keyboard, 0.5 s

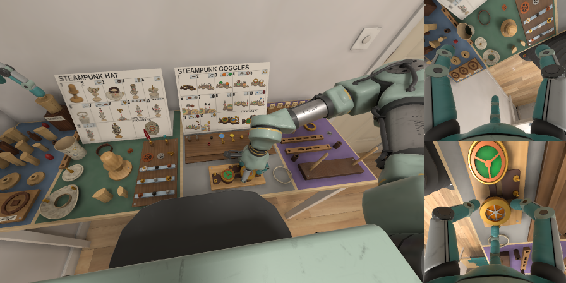R 138 534 270, 0 100 0, 51 0 86, 62, tips 0 -39 146, 34 20 147, -34 19 147. L -473 203 288, 0 100 0, 99 0 14, 142, tips 0 82 147, 71 -41 147, -71 -41 147. Base. Head -8 52. Camera 1386, 0 79 61, 100 0 0

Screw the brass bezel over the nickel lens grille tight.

R> x22 thumb 0 9 -1 index -13 -7 -3 middle 11 -7 -3
